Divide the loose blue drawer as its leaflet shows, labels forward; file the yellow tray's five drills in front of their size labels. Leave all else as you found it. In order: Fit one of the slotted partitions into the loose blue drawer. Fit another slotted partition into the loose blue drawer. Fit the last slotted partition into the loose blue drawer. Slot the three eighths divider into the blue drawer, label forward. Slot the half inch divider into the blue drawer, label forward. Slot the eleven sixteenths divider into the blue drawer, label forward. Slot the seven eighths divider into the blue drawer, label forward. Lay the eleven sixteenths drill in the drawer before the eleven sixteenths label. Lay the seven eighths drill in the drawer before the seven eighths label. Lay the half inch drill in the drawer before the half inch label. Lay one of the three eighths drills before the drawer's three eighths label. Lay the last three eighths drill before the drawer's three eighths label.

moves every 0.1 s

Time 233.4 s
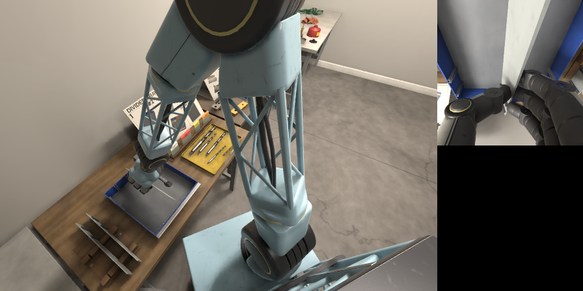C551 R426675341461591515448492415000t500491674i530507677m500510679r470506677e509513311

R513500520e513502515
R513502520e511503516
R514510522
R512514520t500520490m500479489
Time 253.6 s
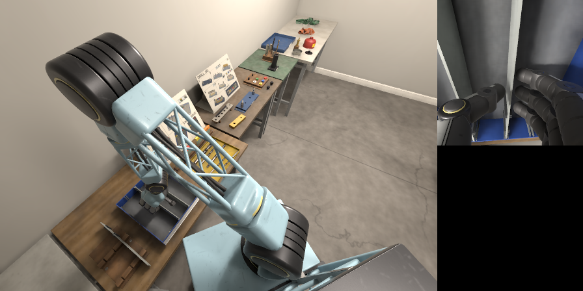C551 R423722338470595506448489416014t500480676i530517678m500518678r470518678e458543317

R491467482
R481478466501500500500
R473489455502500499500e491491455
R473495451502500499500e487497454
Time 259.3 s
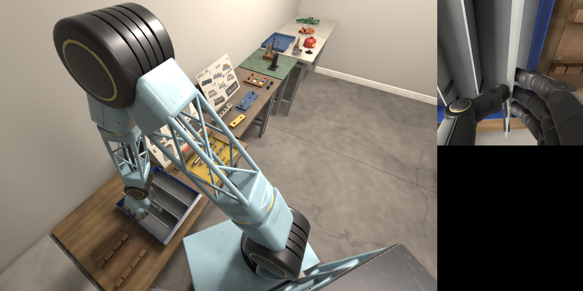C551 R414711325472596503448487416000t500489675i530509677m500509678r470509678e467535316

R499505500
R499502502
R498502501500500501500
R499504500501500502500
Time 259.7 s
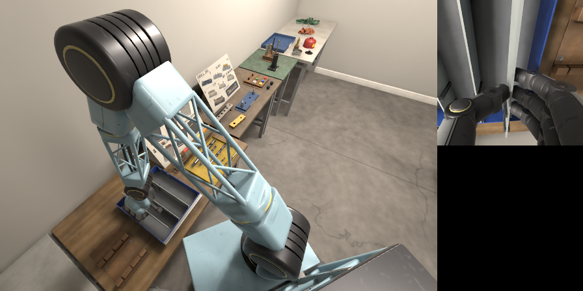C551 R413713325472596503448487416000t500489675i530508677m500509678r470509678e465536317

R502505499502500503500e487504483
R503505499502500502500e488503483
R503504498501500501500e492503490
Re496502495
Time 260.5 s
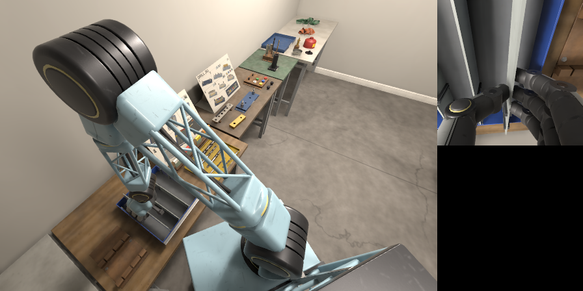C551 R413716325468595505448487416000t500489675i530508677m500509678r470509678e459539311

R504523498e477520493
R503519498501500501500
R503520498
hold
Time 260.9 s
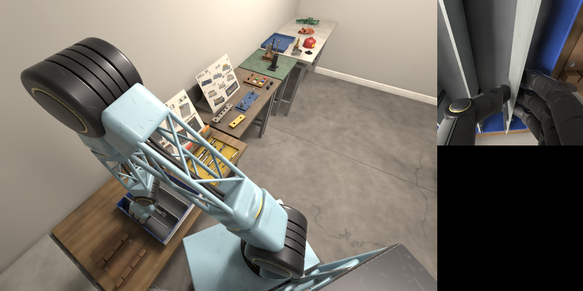C551 R413722325466594507448487415000t500491673i530510678m500510678r470511677e453544310

hold
hold
R499511499501500500500
R497511501501500501500
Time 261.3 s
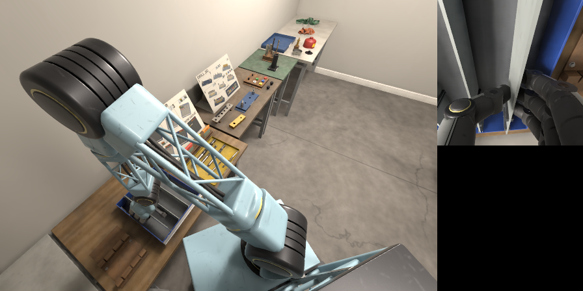C551 R413722326465593507448487415000t500491673i530510678m500510678r470511678e452544309

R497511501502500503500
R497511501503500504500
hold
hold
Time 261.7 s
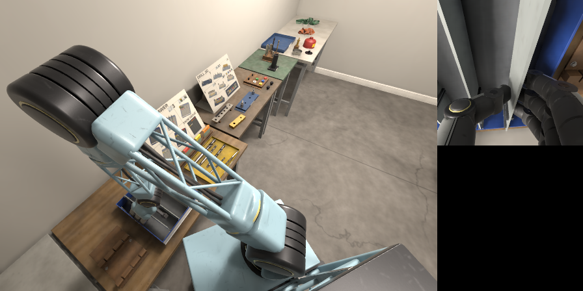C551 R413722326461591510449487415000t500491673i530510678m500510678r470511678e450545306

hold
R498506500t500511495i500493497m500492497r500492497
R499501500500500500500t500499500i500499500m500499500r500499500
R500501500i500501500m500501500r500501500
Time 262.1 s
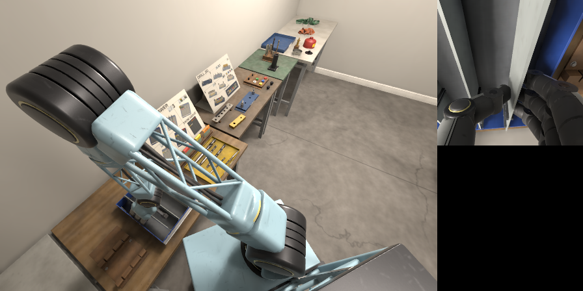C551 R414722326461592510449487415000t500490673i530511678m500511678r470512678e451545306

R501501499500500500500
R508498495499500497500t500500499i500501500m500501500r500501500
R517495489497500494500
R523493485496500493500t500497500i500504500m500504500r500504500
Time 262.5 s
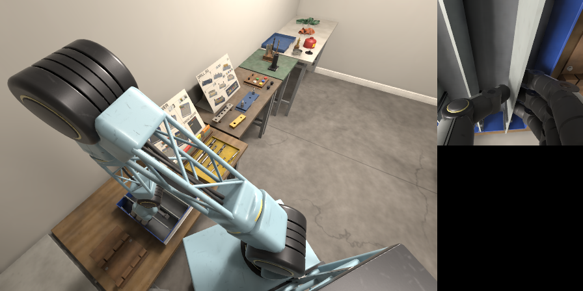C551 R416721324464593508449488415001t500488673i530512678m500513679r470513678e454542306

R524492484495500492500t500497500
R524492483495500492500t500496500
R523492484495500492500
R522493485495500492500t500498501i500501500m500502500
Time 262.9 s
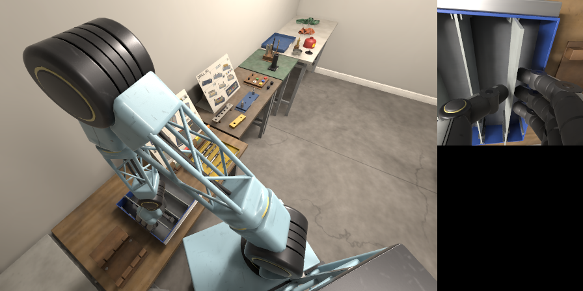C551 R428718316476597501447488416008t500485673i530516678m500516679r470517678e461537310

R519494488496500493500t500498502i500501500
R511497493t500497502i500501500
Rt500497502i500501500
Rr500501500
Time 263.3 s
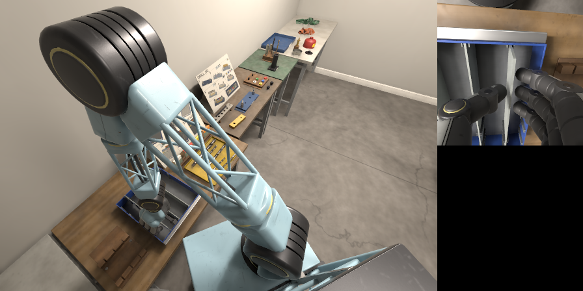C551 R433716312482598498447488416012t500483675i530517678m500518679r470517678e465534312

hold
Rt500501501i500498500m500497500r500498500
Rt500505500i500495500m500494499r500495500
Ri500495500
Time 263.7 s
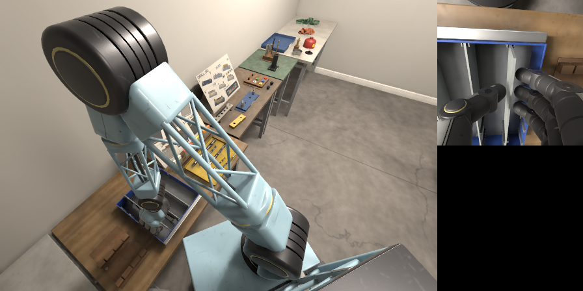C551 R433716312482598498447488416012t500482676i530516678m500517679r470517678e465535312

Rt500506500i500494500m500494500r500494500
Rt500505500i500494500m500495500r500494500
Rt500501500i500494500m500495500r500494500
Rt500505498i500498499m500498499r500498499
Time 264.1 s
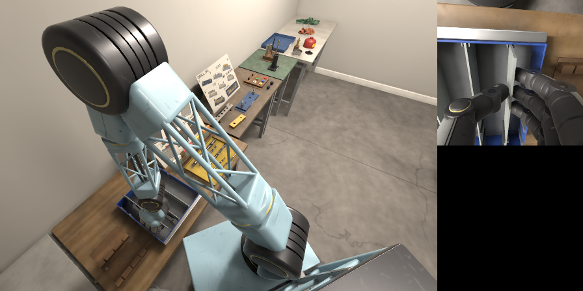C551 R433716312482598498447488416000t500487676i530510679m500510678r470510679e465535312

Rt500515492i500494496m500494496r500493496
Rt500525487i500489494m500489495r500489494
Rt500526486i500487494m500487494r500487494
Rr500487494
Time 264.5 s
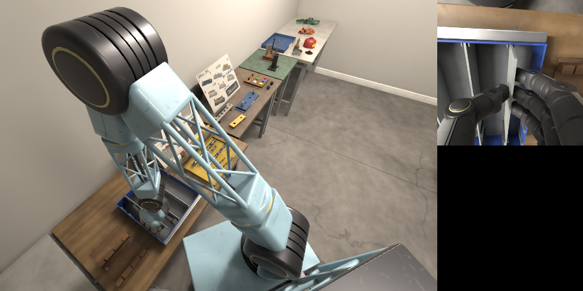C551 R433716312482598498447488416000t500489675i530509677m500509677r470509678e465535313

R501502500500500501500
R501504501500499502500
R501507500501499502500
R501509499501500502500
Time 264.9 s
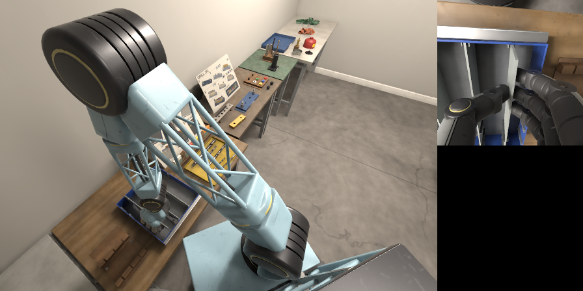C551 R433717313480598498447487416000t500489675i530509677m500509677r470509678e464535312

R502512499502500503500
R502514499502500503500
R502513498
hold
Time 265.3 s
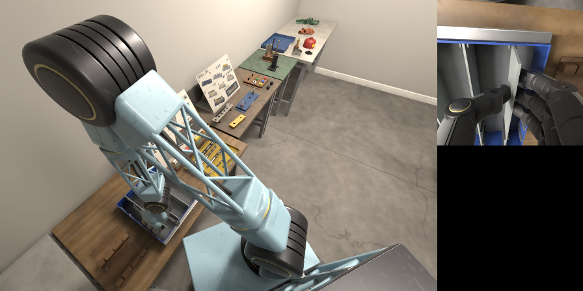C551 R433718313476597500448487416000t500491673i530510678m500510678r470511678e461536308

hold
R500511499
R498511501
R497511502
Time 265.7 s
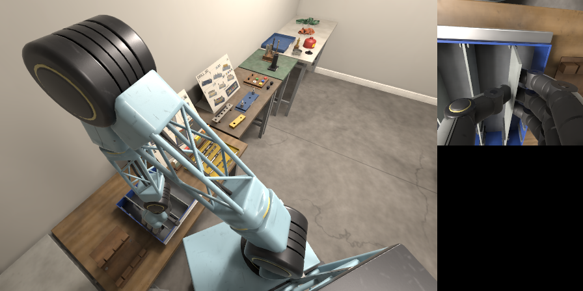C551 R433718313476597500448487416000t500491673i530510678m500511678r470511678e461536309

R496511502
R496512502
R496513501501500500500
R496513501
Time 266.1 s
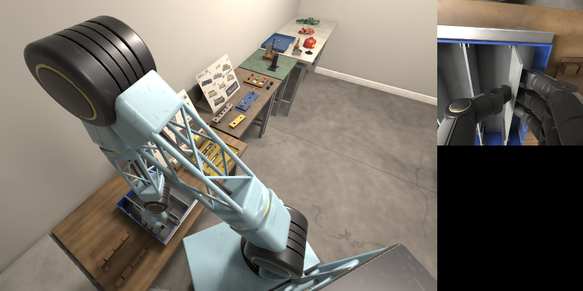C551 R433718313476597500448487416000t500492672i530511678m500511678r470511678e460537308

hold
R496512501500500500500
hold
R497510501t500516493i500488496m500488496r500488496
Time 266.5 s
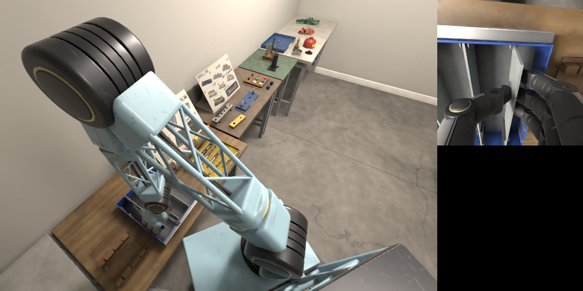C551 R433719313475597500448487416000t500492672i530511678m500511678r470511678e460537309

R499506501t500505498i500496499m500496499r500496499
R500501501t500499500i500500499m500500499r500501500
R500501501i500500499m500500499
R498502502499500499500i500500499m500500499
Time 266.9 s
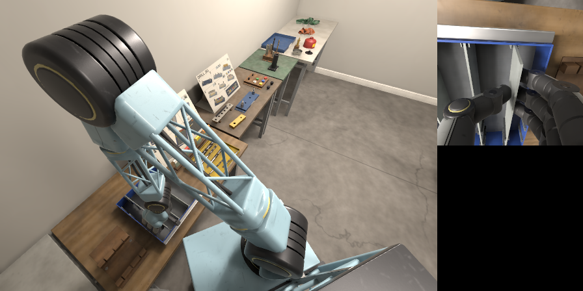C551 R433718313476597500448487416000t500491673i530513678m500513678r470513679e461536308

R487502508t500499500i500500499m500501500r500500499
R475502516499500498500t500497500i500502500m500503500r500502500
R467502520499500498500t500496500i500503500m500503500r500504500
R465502522498500498500r500503500
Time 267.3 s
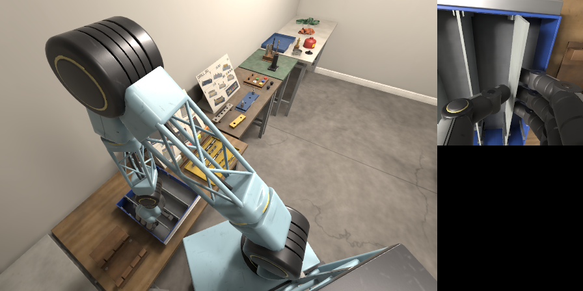C551 R424719319478598499448487416004t500488673i530515678m500515678r470515678e462539317

R467502520498501498500
R472502518499501498500t500497501i500502500m500501500r500501500
R483501510499500499500t500496502i500501500
Rt500495502
